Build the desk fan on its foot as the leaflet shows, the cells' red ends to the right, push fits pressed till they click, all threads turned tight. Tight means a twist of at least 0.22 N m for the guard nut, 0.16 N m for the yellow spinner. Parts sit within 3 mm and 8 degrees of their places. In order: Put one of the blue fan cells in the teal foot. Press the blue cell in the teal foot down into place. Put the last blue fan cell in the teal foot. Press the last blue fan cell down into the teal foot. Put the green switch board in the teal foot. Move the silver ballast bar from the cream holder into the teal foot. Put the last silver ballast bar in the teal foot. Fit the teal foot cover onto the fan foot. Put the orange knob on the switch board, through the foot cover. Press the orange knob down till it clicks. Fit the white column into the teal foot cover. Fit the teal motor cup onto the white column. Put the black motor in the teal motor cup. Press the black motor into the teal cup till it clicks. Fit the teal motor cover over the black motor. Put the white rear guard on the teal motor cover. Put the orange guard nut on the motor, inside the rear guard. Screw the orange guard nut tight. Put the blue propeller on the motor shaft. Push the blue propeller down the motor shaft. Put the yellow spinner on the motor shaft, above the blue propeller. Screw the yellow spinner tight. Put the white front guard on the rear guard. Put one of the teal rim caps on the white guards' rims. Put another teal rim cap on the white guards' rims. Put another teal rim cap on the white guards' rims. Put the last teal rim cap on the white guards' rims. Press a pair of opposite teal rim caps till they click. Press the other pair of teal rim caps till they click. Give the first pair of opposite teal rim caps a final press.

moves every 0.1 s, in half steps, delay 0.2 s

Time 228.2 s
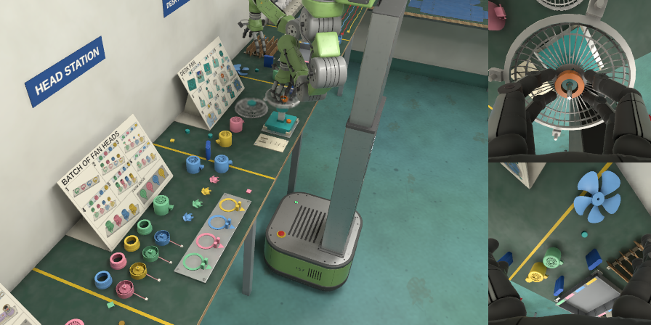C540 R520758792500600500463500593126t518403630i518597632m482597632r482403632e570709734 L552765674500600500575500566039t518527646i518472646m482473647r482528646e568709599

L502500498500394500500
L502500498500394500500
L500498498500396500500
L500498498500396500500
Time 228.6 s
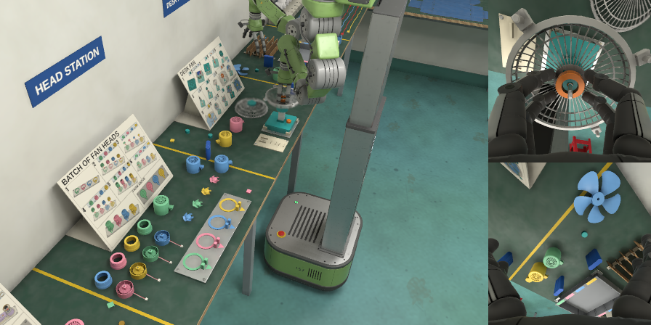C540 R520758792500600500463500593126t518403630i518597632m482597632r482403632e570710734 L552765674500600500504500600039t518527646i518472646m482473647r482528646e568713599

L500498498500394500500
L500498498500394500500
L502500498500396500500
L500500498500396500500
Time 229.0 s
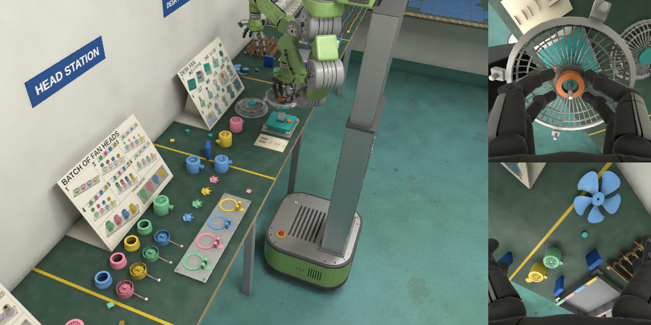C540 R520758792500600500463500593126t518403630i518597632m482597632r482403632e570710734 L552765674500600500431500573039t518527646i518472646m482473647r482528646e568716600

L500498498500396500500
L500498498500394500500e499506504
L500498498500396500500
L501500496500396500500
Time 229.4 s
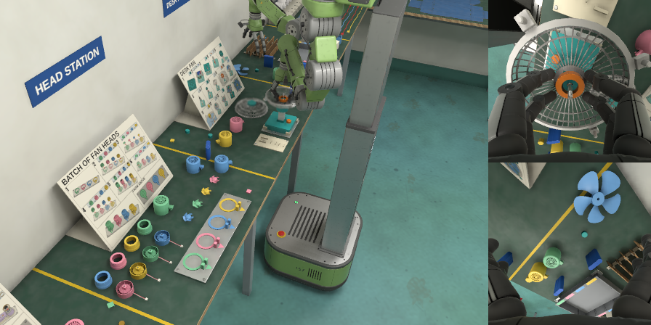C540 R520758792500600500463500593126t518403630i518597632m482597632r482403632e570710734 L552765674500600500401500511039t518527646i518472646m482473647r482528646e568720601

L501500496500394500500
L501498496500394500500
L500498498502396500500
L500498498502396500500
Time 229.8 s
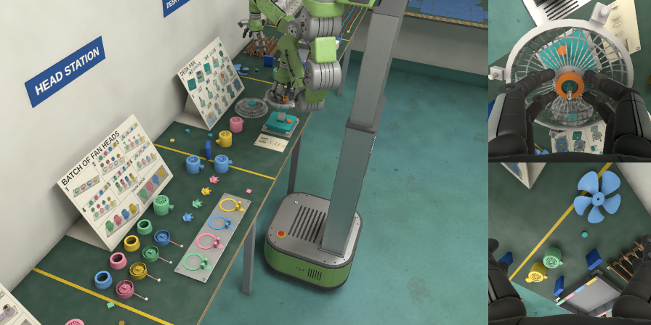C540 R520758792500600500463500593126t518403630i518597632m482597632r482403632e570709734 L552765674500600500422500437039t518527646i518472646m482473647r482528646e568722601

L501498496500396500500
L501500496500398500500
L500500498500410500500
L502498498500428500500
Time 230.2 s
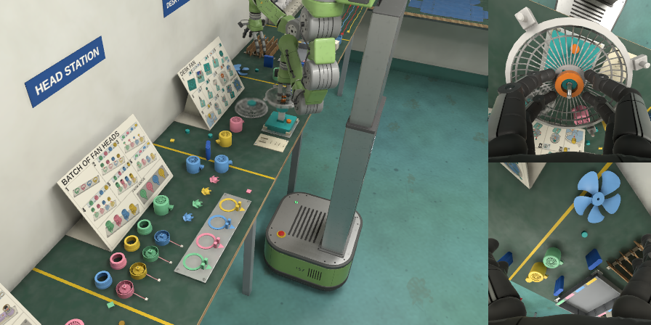C540 R520758792500600500463500593126t518403630i518597632m482597632r482403632e570709734 L552765674500600500501500400039t518527646i518472646m482473647r482528646e568725602

L501498496500460500500
hold
hold
Lm500501500
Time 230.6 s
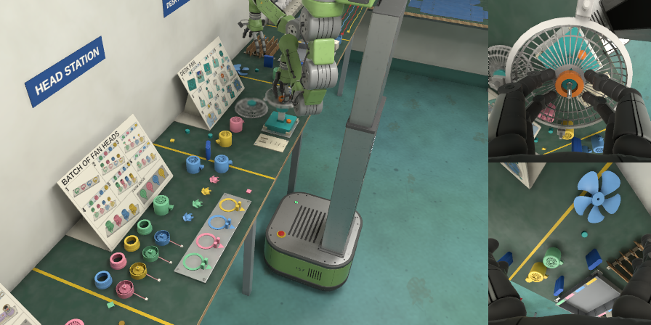C540 R520758792500600500463500593126t518403630i518597632m482597632r482403632e570709734 L552765674500600500551500414039t518527646i518472646m482473647r482528646e567727603

L502500498t500494500i500506500m500507500r500494500
Lt500489500i500511500m500512500r500489500
Lt500488500i500512500m500513500r500489500
Lt500490500i500511500m500506500r500489500
Lt500496498i500507498m500508497r500495498
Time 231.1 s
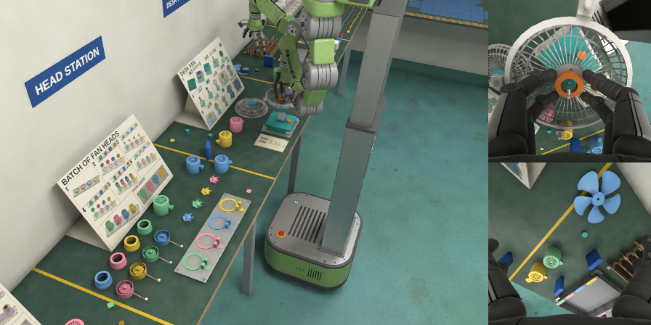C540 R520758792500600500463500593126t518403630i518597632m482597632r482403632e570709734 L552765674500600500552500414029t518522647i518477647m482478647r482523646e567727603

L501500496t500488493i500518491m500521490r500483492
Lt500480489i500530484m500532483r500473485
Lt500478489i500531484m500532483r500472485
L500496498502518500500t499479491i500529486r500473487
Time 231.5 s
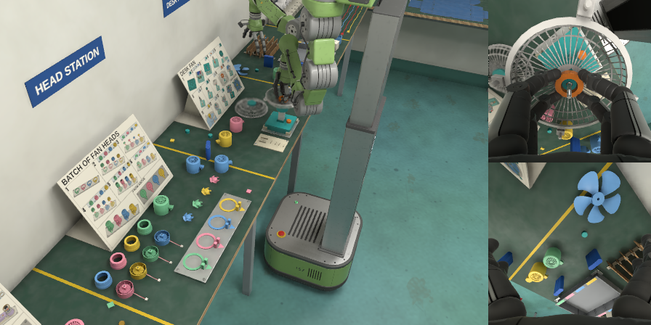C540 R520758792500600500463500593126t518403630i518597632m482597632r482403632e570709734 L552765674500600500551500414021t519518646i518481647m482482647r482518646e567727603

L503496496502548500500t499483493i500524489m500526488r500478490
L502496498500576500500t499487495i500520492m500521491r500482493
L500498498500594500500
L500498498500602500500t499485494i500522491m500522490r500481492
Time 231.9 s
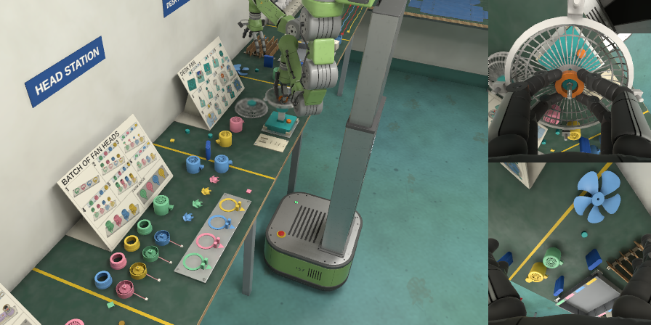C540 R520758792500600500463500593126t518403630i518597632m482597632r482403632e570709734 L552765674500600500536501407019t520517645i518482646m482483646r482517645e568727602

L502498498500606500500t499483493i500525489m500525488r500477490
L503498496500606500500t499481491i500528486m500528486r500474488
L503498496500606500500t499480490i500529485m500529484r500473486e501480496
L502498498500604500500m500529485
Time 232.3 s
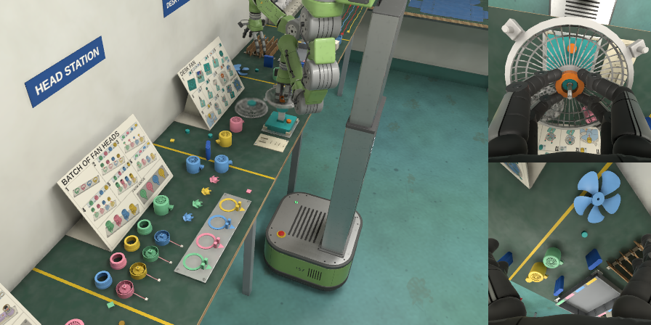C540 R520758792500600500463500593126t518403630i518597632m482597632r482403632e570709734 L552765674500600500463500407019t520517646i518482646m482484646r482517645e568724602

L502498498500604500500t498480491
L503496496500606500500
L503496496500606500500
L502498498502604500500
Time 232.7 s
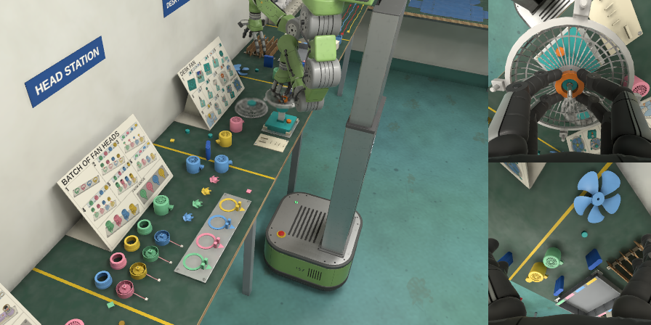C540 R520758792500600500463500593126t518403630i518597632m482597632r482403632e570708734 L552765674500600500407500462018t520517645i518482646m482484646r482517645e568721601

L503498496500604500500
L503496496500604500500
L503496496500606500500
L503498496500606500500i501529485m501529485r501474487
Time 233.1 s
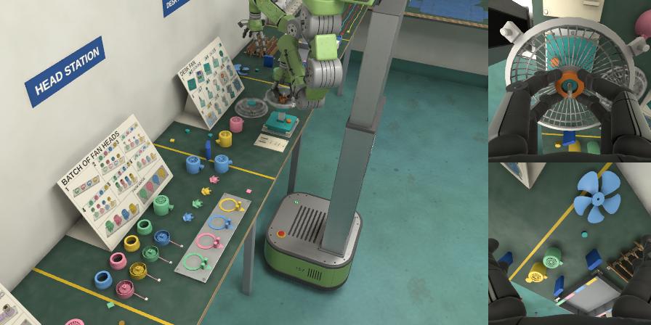C540 R520758792500600500463500593126t518403630i518597632m482597632r482403632e570708734 L552765674500600500408500540019t519517646i518482646m482484646r482517645e568718600

L503498496500606500500
L501496496500606500500
L501496496500604500500
L501498496500604500500
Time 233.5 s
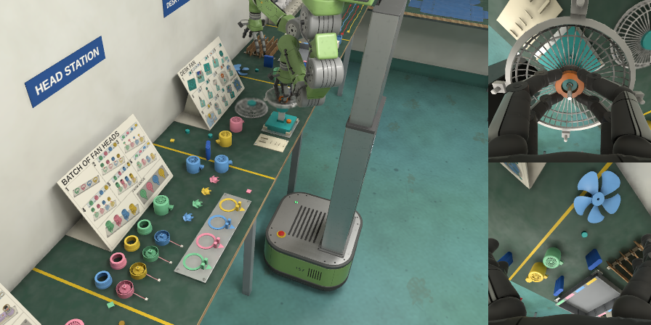C540 R520758792500600500463500593126t518403630i518597632m482597632r482403632e570708734 L552765674500600499466500594019t519517646i518482646m482484646r482517645e568715600

L501498496500604500500
L501496496500606500500
L501496496500604500500i501529485m501529485r501474487
L501496496500604500500i501529485m501529485r501474487
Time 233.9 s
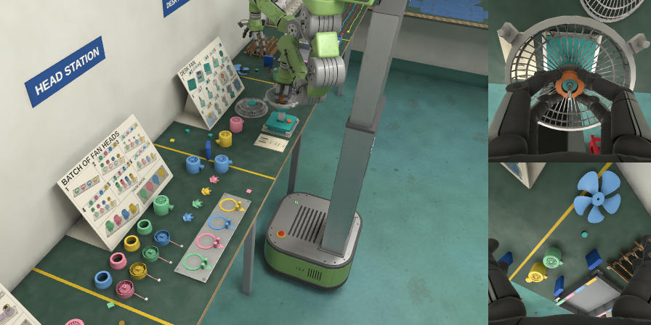C540 R520758792500600500463500593126t518403630i518597632m482597632r482403632e570708734 L552765674499600499543501590019t519517646i518482646m482484646r482517645e568712599

L500496498500604500500i501529485m501529485r501474487
L500496498500598500500i501529485m501529485r501474487
L501496496500584500500t499481491i501528486m501528486r501475488
L501496496500556500500t499491497i501514495m501514495r501487496
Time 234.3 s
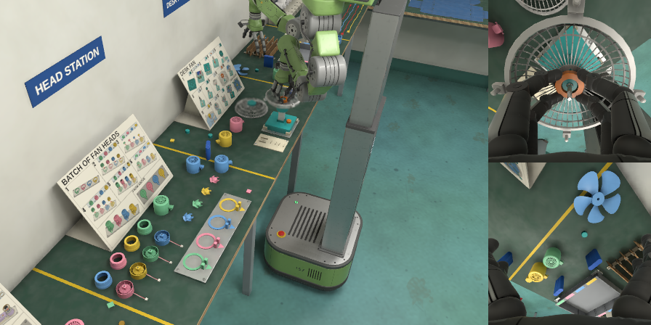C540 R520758792500600500463500593126t518403630i518597632m482597632r482403632e570708734 L552766674499600500595501532019t519517646i518482646m482484646r482517645e568709599

Re498500502 L500496498500524500500t500501500i500501500m500500501r500500501e500484500
Li500499500m500499500r500501500
L503498496t500501499i500499499m500499499r500501499
Lt500501499i500499499m500499499r500501499
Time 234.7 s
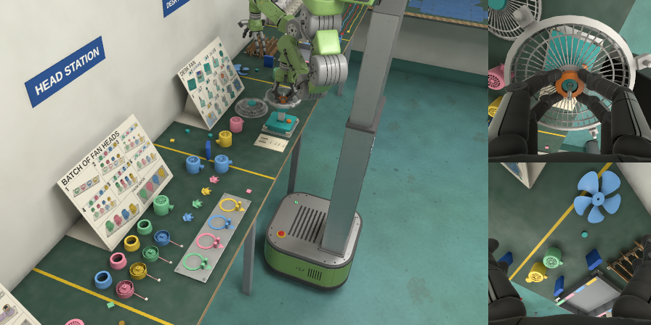C540 R520758792500600500463500593126t518403630i518597632m482597632r482403632e570708734 L552765674499600500600501490020t520517646i518482646m482483646r482517646e568706598

Lt500503499i500498499m500498499r500502499
Lt499508501i500493500m500492500r500508500
Lt499508501i500492501m500490500r500509501
Lt499505501i500494501m500493500r500506501
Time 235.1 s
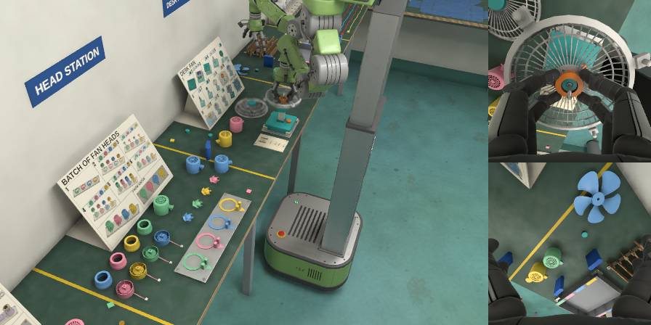C540 R520758792500600500463500593126t518403630i518597632m482597632r482403632e570708734 L552765674499600500599500490026t520520645i518479646m482480646r482520645e568705598

Li500498500m500497500
L500498498500482500500
L500498498500450500500i500501500m500501500
L500498498502424500500
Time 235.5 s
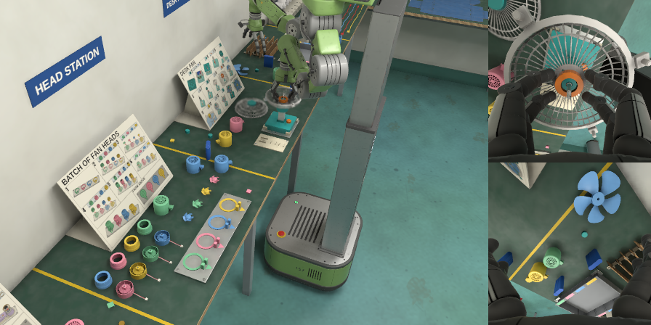C540 R520758792500600500463500593126t518403630i518597632m482597632r482403632e570708734 L552765674499600500599501490040t519528646i518472647m482472646r482527646e568705598

L502498498502406500500
L502498498500398500500
L502498498500396500500
L500498498500396500500
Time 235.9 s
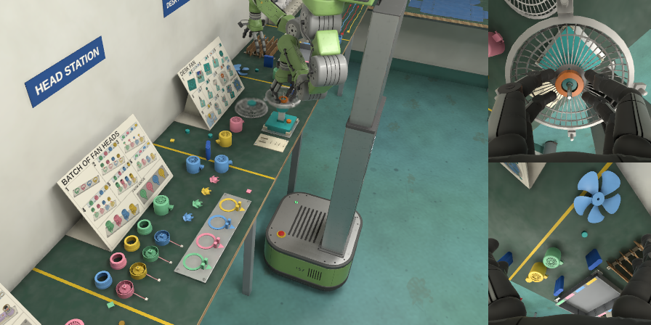C540 R520758792500600500463500593126t518403630i518597632m482597632r482403632e570708734 L552765674500600500595500532039t519528646i518472646m482472646r482527646e568708598

L500500498500396500500
L502500498500394500500
L502498498500396500500
L501500496500396500500
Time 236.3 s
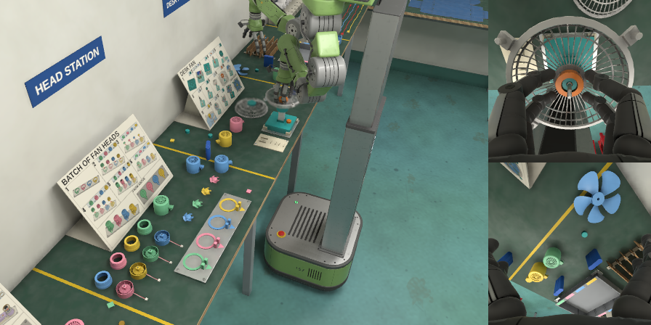C540 R520758792500600500463500593126t518403630i518597632m482597632r482403632e570708734 L552765674500600500534500594039t519528646i518473646m482473646r482527646e568711599

L500500498500394500500
L500498498500394500500
L500498498500396500500
L500500498500396500500
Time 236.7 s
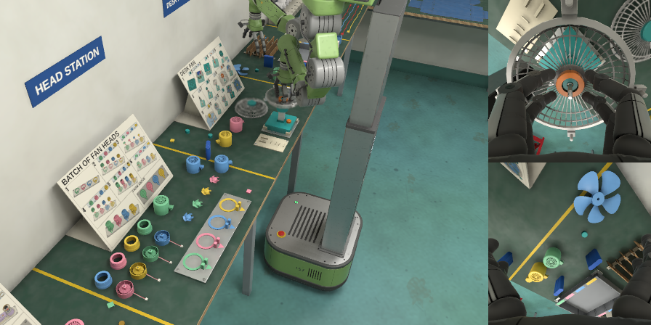C540 R520758792500600500463500593126t518403630i518597632m482597632r482403632e570708734 L552765674500600500456500590039t519528646i518473646m482473646r482527646e568715600

L502500498500396500500
L500500498500396500500
L500498498500396500500
L500498498500394500500
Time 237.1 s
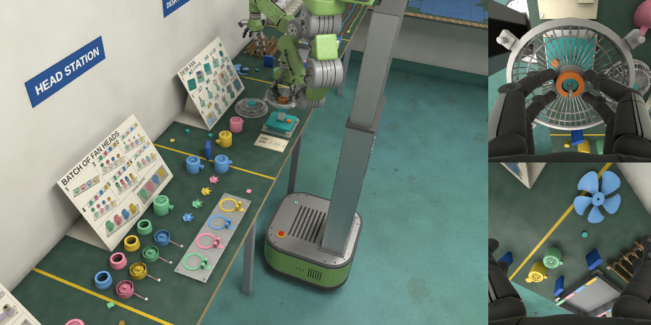C540 R520758792500600500463500593126t518403630i518597632m482597632r482403632e570708734 L552765674500600500405500531039t519528646i518473646m482473646r482527646e568718600

L500500498500394500500
L500500498500396500500
L501500496500396500500
L501500496500396500500
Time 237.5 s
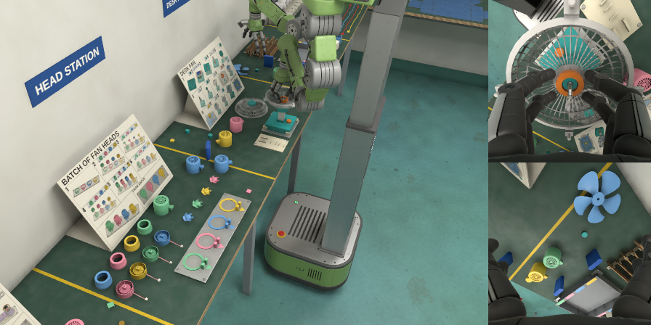C540 R520758792500600500463500593126t518403630i518597632m482597632r482403632e570708734 L552765674500600500407500462039t519528646i518473646m482473646r482527646e568721601

L501498496500396500500
L501498496500394500500
L501500496500394500500
L500500498502404500500
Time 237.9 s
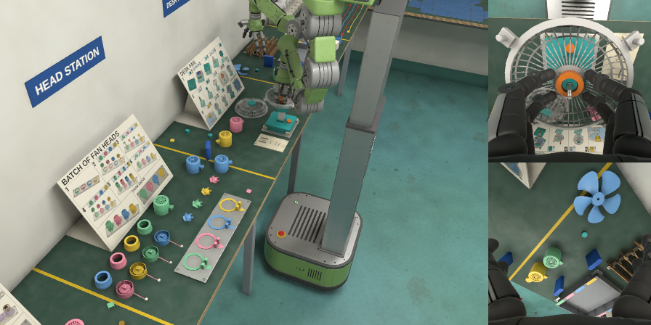C540 R520758792500600500463500593126t518403630i518597632m482597632r482403632e570708734 L552765674500600500472500404039t519528646i518473646m482473646r482527646e568724602

L500502498502418500500
L503502496500444500500
L502500498500476500500
hold
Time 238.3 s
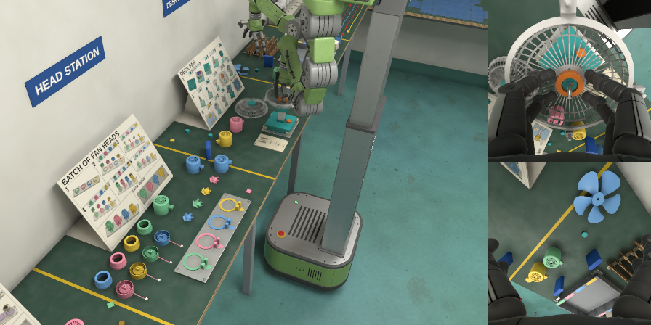C540 R520758792500600500463500593126t518403630i518597632m482597632r482403632e570708734 L552765674500600501542501409039t519528646i518473646m482473646r482527646e568727602

hold
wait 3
L499500496
hold
hold
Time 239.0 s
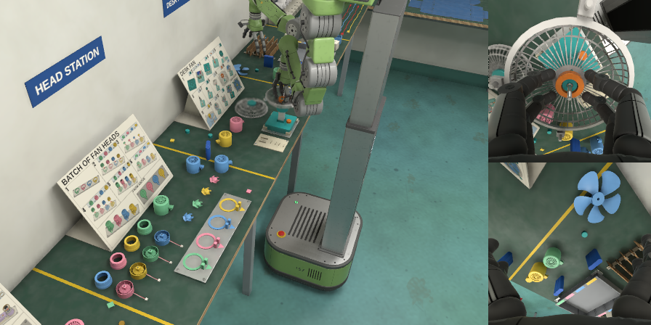C540 R520758792500600500463500593126t518403630i518597632m482597632r482403632e570708734 L552765674500600500552501414039t519528646i518473646m482473646r482527646e568727602

hold
Lt500495500i500506500m500505500r500495500
Lt500489500i500511500m500511500r500489500
Lt500489500i500512500m500511500r500489500
Lt500489500i500511500m500511500r500489500
Lt500496498i500508497m500505498r500495498
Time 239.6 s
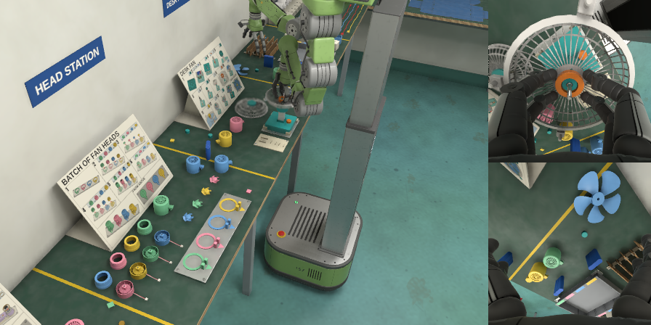C540 R520758792500600500463500593126t518403630i518597632m482597632r482403632e570708734 L552765674500600500552501414030t519523646i518477647m482477646r482523646e568727602

Lt500490495i500518492m500514494r500486494
Lt500483491i500527486m500523488r500478488
Lt500486494i500523490m500519492r500482492
L503498496500518500500i500521491m500517493
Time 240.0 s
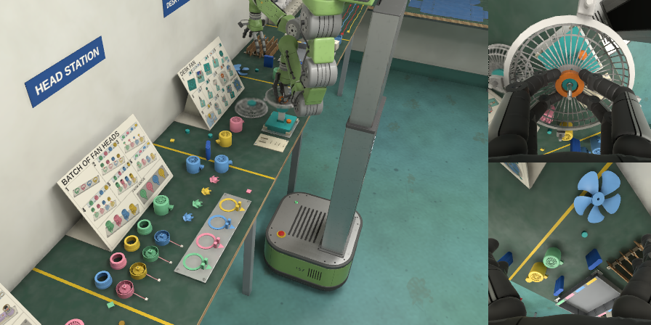C540 R520758792500600500463500593126t518403630i518597632m482597632r482403632e570708734 L552766674500600500552501414023t519519646i518481647m482482646r482518646e568727602

L503498496500550500500
L500498498500576500500
L502498498500594500500
L502498498500602500500t499486494i500523490m500518492r500482492
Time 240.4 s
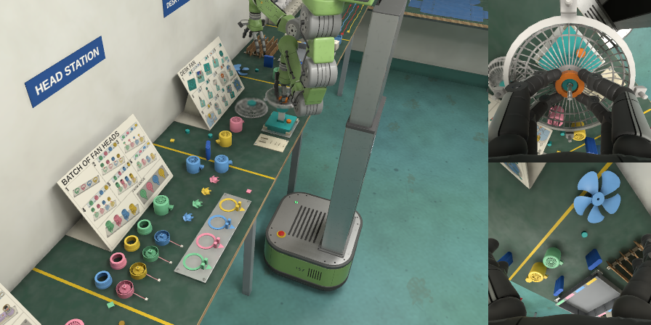C540 R520758792500600500463500593126t518403630i518597632m482597632r482403632e570708734 L552766674500600500528500404021t519518646i518481646m482483645r482517645e568727602

L503498496500604500500t499484493i500526488m500521490r500479490
L501498496500606500500t499482491i500528486m500524488r500476488
L503498496500604500500t499481491i500530485m500525487r500475487
L503498496500604500500r500475488
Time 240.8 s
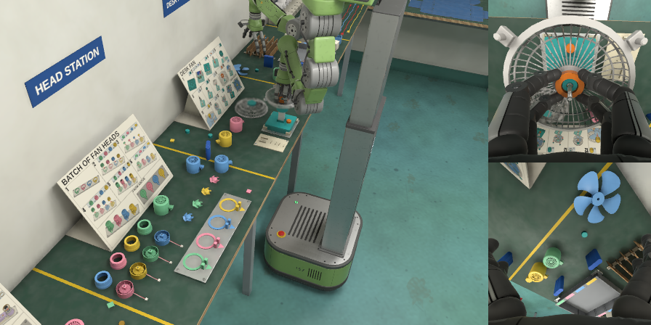C540 R520758792500600500463500593126t518403630i518597632m482597632r482403632e570708734 L552766674500600500453500412021t519518646i518481646m482483645r482517645e568725602

L503496496500606500500
L501496496502606500500
L503496496502604500500
L503496496500604500500
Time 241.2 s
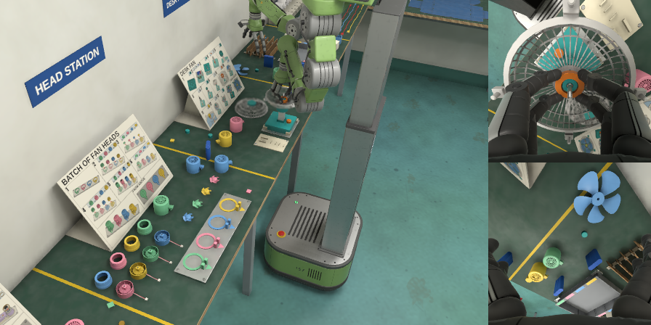C540 R520758792500600500463500593126t518403630i518597632m482597632r482403632e570709734 L552766674500600500404500472020t519518645i518482646m482484645r482516645e568722601

L502498498500606500500
L502498498500606500500
L501496496500604500500
L501496496502604500500
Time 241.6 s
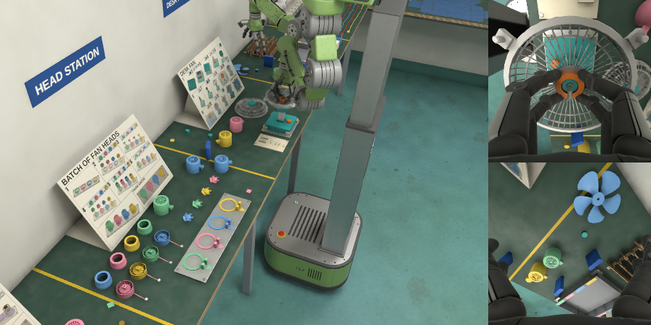C540 R520758792500600500463500593126t518403630i518597632m482597632r482403632e570708734 L552766674501600500413501549020t520518645i518482646m482484645r482516645e568720601

L501496496502604500500
L501496496500604500500
L501496496500604500500
L501496496502606500500
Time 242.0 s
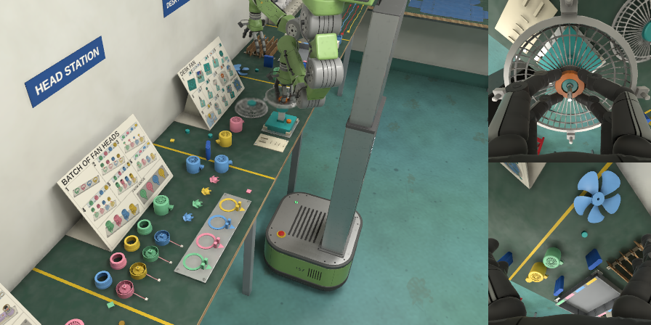C540 R520758792500600500463500593126t518403630i518597632m482597632r482403632e570708734 L552766674500600500474501597020t520518645i518482646m482484645r482516645e568717600

L501496496500606500500
L501496496500604500500
L500496498500606500500i501529485m501524488r501475488
L501496496500606500500
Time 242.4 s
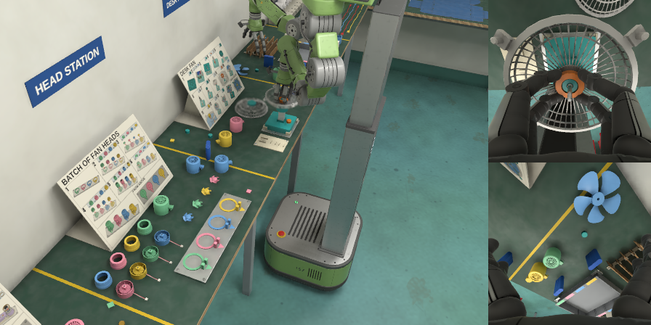C540 R520758792500600500463500593126t518403630i518597632m482597632r482403632e570708734 L552766674500600499543501590020t520518645i518482646m482484645r482516645e568714599

L501496496502606500500
L500496498500596500500
L500496498500582500500i501528486m501523489r501476489
L500496498500556500500t499491497i501514495m501512496r501488496
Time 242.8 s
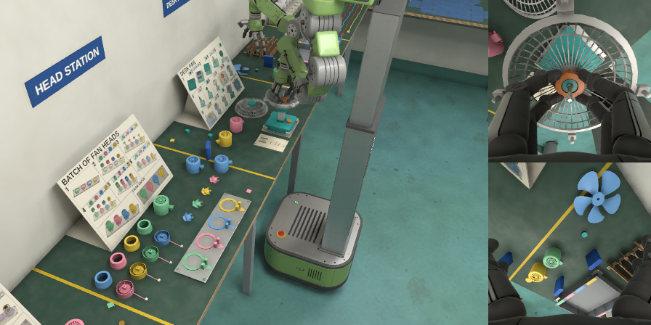C540 R520758792500600500463500593126t518403630i518597632m482597632r482403632e570708734 L552766674500600500597500523020t520518645i518482646m482484645r482516645e568711598

L501496496500524500500t500501500i500500501m500500501r500499500
L503496496i500499500m500499500r500501500
Lt500501499i500499499m500499499r500501499
Re500502502 Lt500501499i500499499m500499499r500501499e500476500
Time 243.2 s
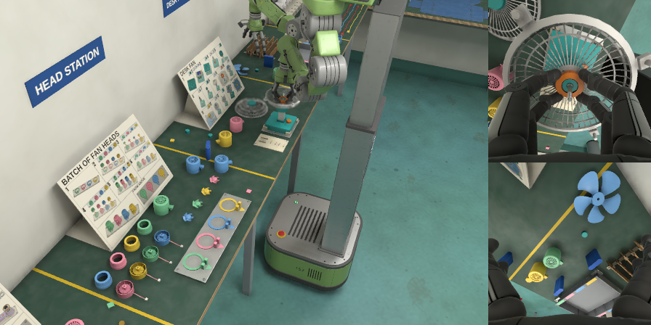C540 R520758792500600500463500593126t518403630i518597632m482597632r482403632e570708734 L552766674500600500599500490023t520519646i518480647m482483646r482518646e568709599

Lt500503500i500498500m500498500r500502500
Lt499507501i500494500m500493501r500507501
Lt499507501i500493500m500491501r500509501
Lt499504501i500495500m500493501r500507501
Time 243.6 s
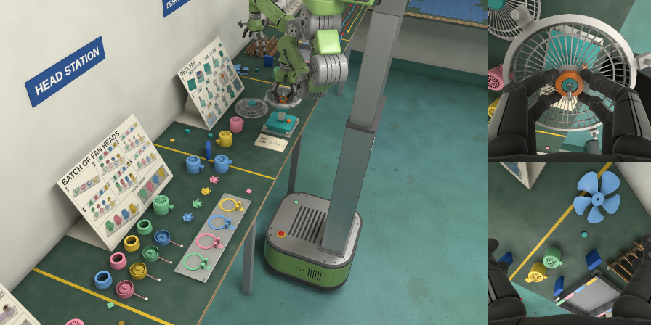C540 R520758792500600500463500593126t518403630i518597632m482597632r482403632e570709734 L552766674500600500599500490028t520522645i518478646m482480645r482520645e568706598

Li500498500
L500498498500482500500m500499500r500501500
L500496498500452500500
L500496498502424500500
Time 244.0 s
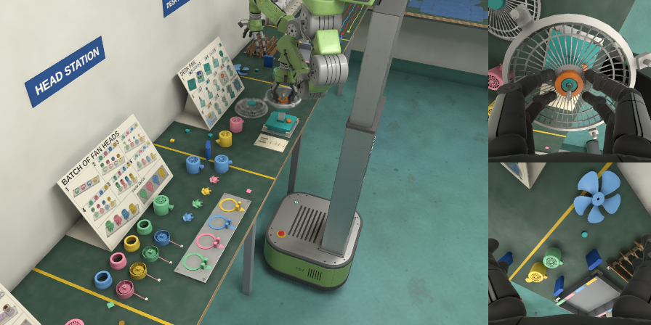C540 R520758792500600500463500593126t518403630i518597632m482597632r482403632e570709734 L552766674500600500600500492039t519527646i518472646m482473646r482528646e568706598

L501498496502406500500
L503500496500396500500
L502500498500396500500
L502498498500396500500
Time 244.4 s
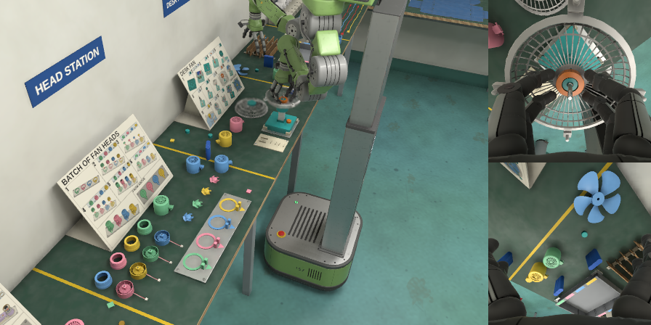C540 R520758792500600500463500593126t518403630i518597632m482597632r482403632e570709734 L552765674500600500586500550039t519527646i518472646m482473646r482528646e568708598

L500498498500396500500
L500500498500394500500
L502500498500396500500
L502500498500396500500
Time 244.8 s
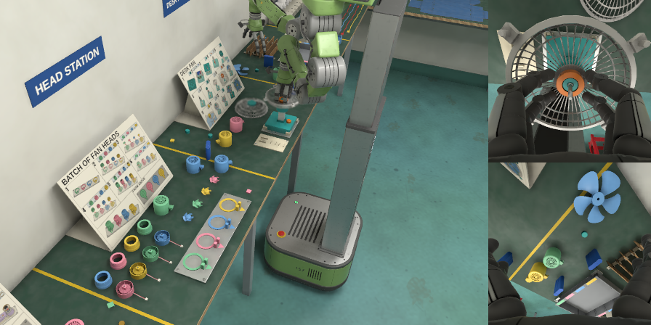C540 R520758792500600500463500593126t518403630i518597632m482597632r482403632e570709734 L552765674500600500524500597039t519527646i518472646m482473646r482528646e568711599

L500498498500396500500
L500498498500394500500
L500500498500394500500
L500500500500396500500
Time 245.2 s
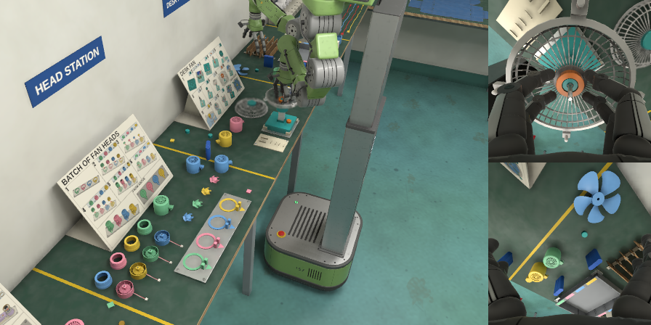C540 R520758792500600500463500593126t518403630i518597632m482597632r482403632e570709734 L552765674500600500447500585039t519527646i518472646m482473646r482528646e568715599

L500500498500396500500
L501500496500396500500
L500498498500396500500
L500498498500396500500
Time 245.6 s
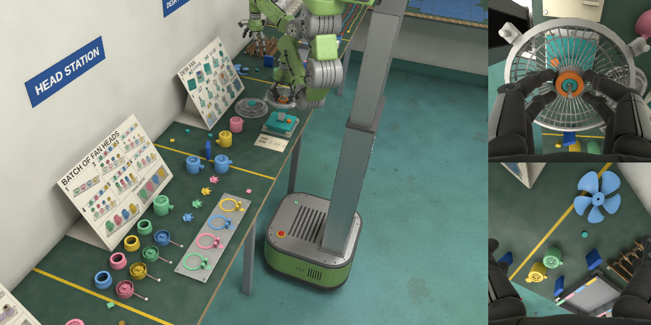C540 R520758792500600500463500593126t518403630i518597632m482597632r482403632e570709734 L552766674500600500402500521039t519527646i518472646m482473646r482528646e568718600

L500500498500396500500
L500500498500394500500
L501498496500394500500
L501498496500396500500
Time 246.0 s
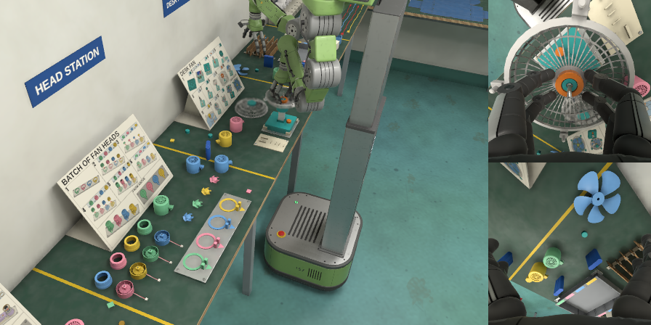C540 R520758792500600500463500593126t518403630i518597632m482597632r482403632e570709734 L552766674500600500417500445039t519527646i518472646m482472646r482528646e568722601

L500500498500396500500
L500500498500396500500
L501500496502396500500
L501500496502404500500
